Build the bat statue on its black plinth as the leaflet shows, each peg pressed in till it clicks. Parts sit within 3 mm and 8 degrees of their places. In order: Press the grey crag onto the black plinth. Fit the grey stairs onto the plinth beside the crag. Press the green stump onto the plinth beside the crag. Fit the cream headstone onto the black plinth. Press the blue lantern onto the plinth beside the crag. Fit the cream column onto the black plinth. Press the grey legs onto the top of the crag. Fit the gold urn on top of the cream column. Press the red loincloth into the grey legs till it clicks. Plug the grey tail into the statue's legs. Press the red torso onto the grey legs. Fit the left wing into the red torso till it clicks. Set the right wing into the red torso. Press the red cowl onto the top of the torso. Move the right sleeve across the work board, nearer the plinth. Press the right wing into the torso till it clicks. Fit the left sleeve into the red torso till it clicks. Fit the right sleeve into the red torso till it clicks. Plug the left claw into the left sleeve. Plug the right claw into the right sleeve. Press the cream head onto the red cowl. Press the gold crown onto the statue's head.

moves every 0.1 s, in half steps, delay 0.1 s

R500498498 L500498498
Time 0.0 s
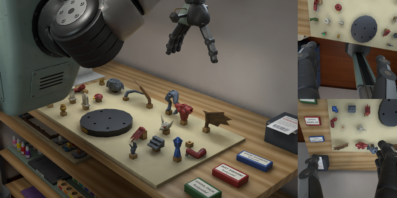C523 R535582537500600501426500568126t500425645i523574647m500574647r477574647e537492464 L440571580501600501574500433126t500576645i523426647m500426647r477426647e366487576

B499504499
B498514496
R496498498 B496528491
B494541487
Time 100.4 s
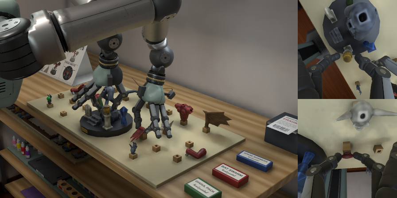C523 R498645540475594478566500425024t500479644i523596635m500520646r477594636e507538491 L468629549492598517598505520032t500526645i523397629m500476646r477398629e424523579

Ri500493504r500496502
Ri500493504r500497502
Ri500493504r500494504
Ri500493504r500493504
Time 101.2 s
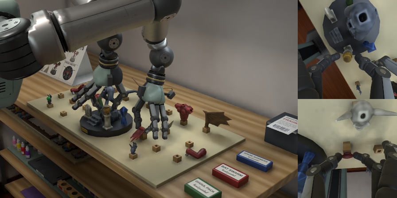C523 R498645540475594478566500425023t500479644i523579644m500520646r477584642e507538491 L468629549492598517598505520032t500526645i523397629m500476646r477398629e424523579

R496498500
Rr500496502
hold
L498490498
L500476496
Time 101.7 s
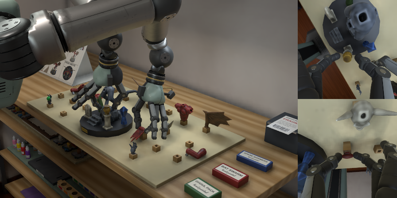C523 R498645540476594478566500425023t500479644i523578645m500520646r477579645e507538491 L468629549492598517598505520032t500526645i523397629m500476646r477398629e424523579

L500458498500502498500
L498444502502506498500
R496492500 L498442520503516494500
R496484500 L495446547507526491500
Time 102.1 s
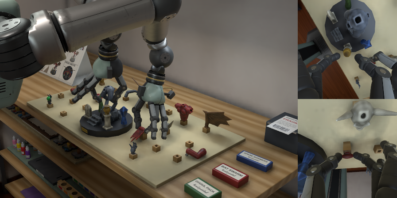C523 R498645540475594478566500425023t500479644i523578645m500520646r477577645e507538491 L469621548493598518598504518032t500526645i523397629m500476646r477398629e422518578

R494470501 L494460569509530489500
R492456501504500496500 L493474577509532489500
R486444502507500491500 L495488579511532489500e456476535
R472434503513500486500 L497496579513532488500
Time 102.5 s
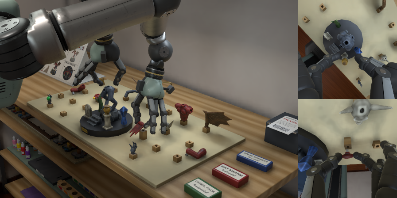C523 R497639540477595479566500425023t500479644i523578645m500520646r477577646e507534489 L468612562505597523600496496032t500526645i523397629m500476646r477398629e412509585

R457428507518500480500 L495506577515532490500
R445424512521502475500 L495514579515532490500
R437430515521502475500 L497522577515530490500t500497500m500503500
R434436518521500475500 L499528577517530490500t500497499m500504499
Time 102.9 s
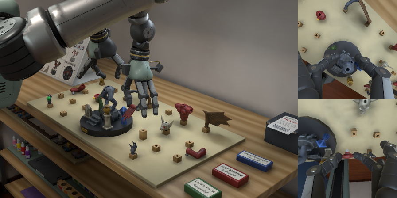C523 R489624542491599492566500425023t500479644i523578645m500520646r477577646e506524480 L469613579519593530595491471032t500526645i523397629m500476646r477398629e403507593

R432446518521500475500 L501536574519530492500t500492498i500502502m500511497r500502502
R432454520523500475500e468454522 L503542574519530492500t500498500i500500499m500501500r500500499e482544550
R430466522523500475500 L503548574519530492500t500496499i500501500m500505499r500501500e476566569
R429480528523502475500 L504554572521528492500t500502501i500499499m500496502r500498498e472588576
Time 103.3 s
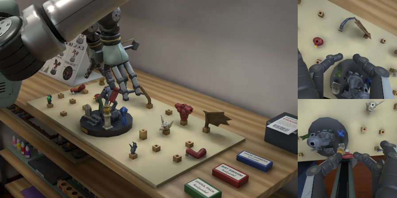C523 R475612547510599509565500424023t500479644i523578645m500520646r477577646e501514481 L470621596532587537585491448020t500521644i523398630m500483645r477399630e399513603

R431494532521502475500 L506562570521528492500r500498498e474594567
R441510533520500478500 L511564563521526494500t500502501i500497498r500498498e471598560
R457524531520500480500 L514556551519520494500i500496497r500496496e473594547
R475532529516500482500e446504575 L514546535514514496500i500498498r500497498e481572530
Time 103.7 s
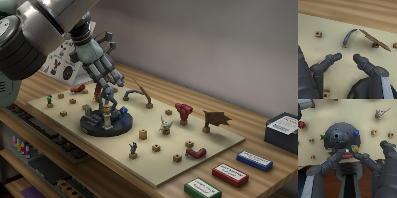C523 R461610554529593525565500424023t500479644i523578645m500520646r477577646e489507496 L472634612544580542571497430024t500522645i523400631m500480646r477401633e393532617

R493532523513500486500e448498556 L510528519510508497500r500497498
R506526515509500491500e463498532 L505510506504504498500i500499499r500496496
R507516507507500495500 L502502496r500498498
R504504502 Lr500497497
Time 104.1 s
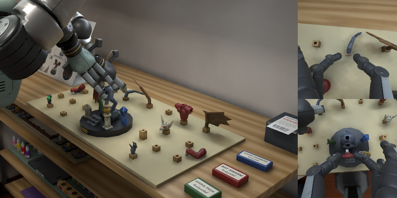C523 R459617560539586533565500424023t500479644i523578645m500520646r477577646e478507509 L474641618549576544566501425025t500522645i523399631m500480647r477400631e390541621

R502500498
L500498498
R498498498500500498500 Lr500497497
R498498496
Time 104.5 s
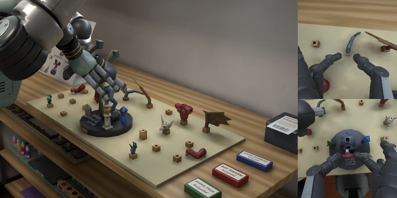C523 R460618561539585535565501424023t500479644i523578645m500520646r477577646e478507509 L475641617549576543566501425025t500522645i523399631m500480647r477400631e390541621

hold
Lr500497498
hold
R502500496 L503498494r500497497
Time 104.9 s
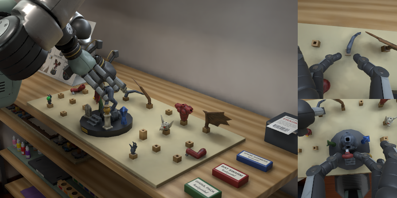C523 R459618561540585535565501424023t500479644i523578645m500520646r477577646e477507510 L474641617549576543566501425025t500522645i523399631m500480647r477400632e390541621

R502500496
Lr500499499
hold
hold
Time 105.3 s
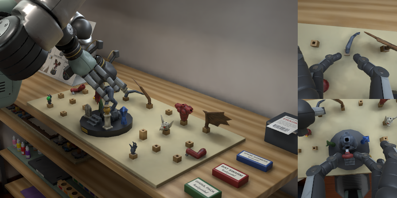C523 R460618561540585535565501424023t500479644i523578645m500520646r477577646e477507509 L475641617549576543566501425025t500522645i523399631m500480647r477397629e390541621

R502500498502500498500
R506502499504500496500
R506502499
R504502500
R504502502
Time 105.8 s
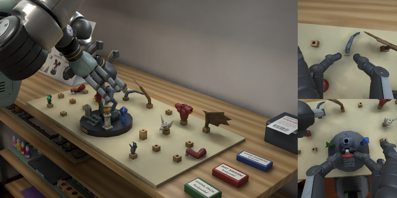C523 R461618561541584536565500424023t500479644i523578645m500520646r477577646e477508510 L475641617549576543566501425025t500522645i523399631m500480647r477397629e390541621

R502502502
R502502500
R502502500
hold
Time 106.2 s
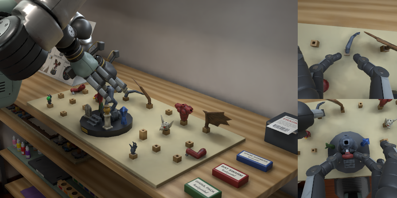C523 R461619561541584536565500424023t500479644i523578645m500520646r477577646e477508510 L475641617549576543566501425025t500522645i523399631m500480647r477397629e390541621

hold
hold
R502502500
R504504502
R504504502
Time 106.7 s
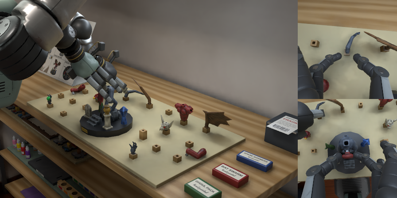C523 R462620562541584536565501424023t500479644i523578645m500520646r477577646e478509511 L475641617549576543566501425025t500522645i523399631m500480647r477397629e390541621

R504502502
R502500498
Rt500510497m500483494
Rt500504499m500494498
